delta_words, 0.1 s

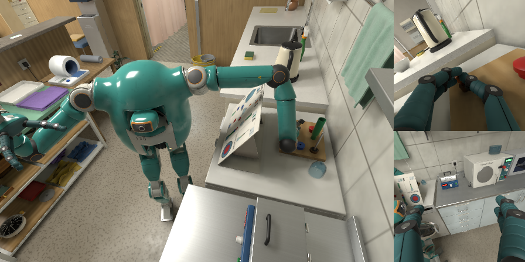R -492 405 389, 83 37 -41, -47 6 -88, 126, tips 0 -75 146, 12 74 147, -12 74 147. L 451 721 788, 43 18 89, 75 49 -46, 0, tips 0 8 146, 12 -3 145, -12 -11 147. Base. Camera 777, -5 70 72, 100 7 0

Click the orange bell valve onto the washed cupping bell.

R right 0 L right 1 down 1t500493497i500501500m500511495 B500500500
